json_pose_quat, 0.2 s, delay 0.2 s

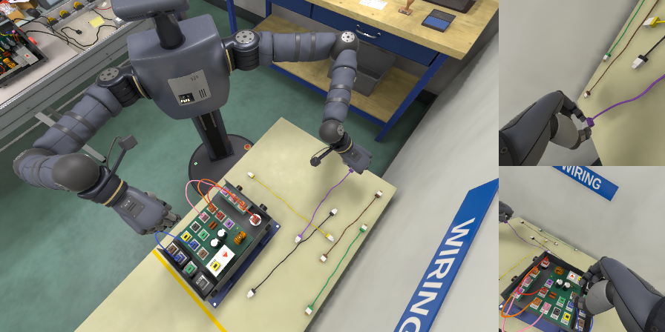R 550 -123 310, -9 18 -98, 86 51 2, 11, tips 15 28 125, 15 65 125, 6 43 74, -10 40 66, -21 39 59. L 517 480 68, -12 36 -93, -91 -42 -5, 5, tips 16 -32 124, 16 -58 126, 6 -45 62, -10 -43 56, -22 -42 51. Base. Camera 762 62 862, -44 6 -90, 30 95 -8
{"right": {"position": [0.550, -0.123, 0.310], "rotation": [0.082, -0.490, -0.866, -0.058], "gripper": 0.011, "thumb": [0.015, 0.028, 0.125], "index": [0.015, 0.065, 0.125], "middle": [0.006, 0.043, 0.074], "ring": [-0.010, 0.040, 0.066], "little": [-0.021, 0.039, 0.059]}, "left": {"position": [0.517, 0.480, 0.068], "rotation": [0.122, -0.829, 0.526, 0.147], "gripper": 0.005, "thumb": [0.016, -0.032, 0.124], "index": [0.016, -0.058, 0.126], "middle": [0.006, -0.045, 0.062], "ring": [-0.010, -0.043, 0.056], "little": [-0.022, -0.042, 0.051]}, "base": [0.000, 0.000, 0.000]}

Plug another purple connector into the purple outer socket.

{"right": {"position": [0.521, -0.094, 0.310], "rotation": [0.120, -0.490, -0.861, -0.067], "thumb": [0.015, 0.028, 0.124], "index": [0.015, 0.066, 0.125], "ring": [-0.010, 0.041, 0.066]}, "left": {"position": [0.556, 0.434, 0.137], "rotation": [0.118, -0.791, 0.591, 0.107], "gripper": 0.000, "thumb": [0.017, -0.043, 0.121], "index": [0.018, -0.046, 0.122], "ring": [-0.010, -0.044, 0.055], "little": [-0.021, -0.042, 0.051]}}
